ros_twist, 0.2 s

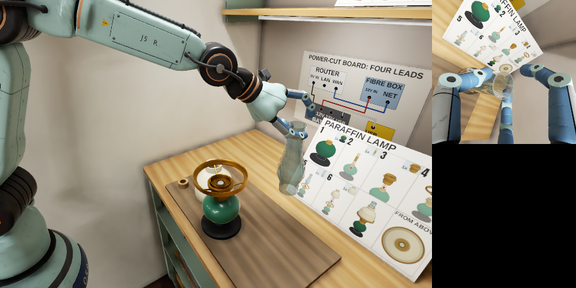R 640 -124 361, 77 -16 -62, 13 -91 40, 46, tips 0 -28 145, 32 18 147, -21 19 149. Camera 266 -525 613, 32 80 -50, 92 -39 -2

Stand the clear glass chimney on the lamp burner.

twist: {linear: {x: -0.158, y: 0.091, z: 0.188}, angular: {x: 0.01, y: -0.01, z: 0.12}}
gripper: {position: 0.032}
thumb: {thumb_x: 0.000, thumb_y: 0.000, thumb_z: 0.000}
index: {index_x: 0.000, index_y: 0.000, index_z: 0.000}
middle: {middle_x: 0.000, middle_y: 0.000, middle_z: 0.000}
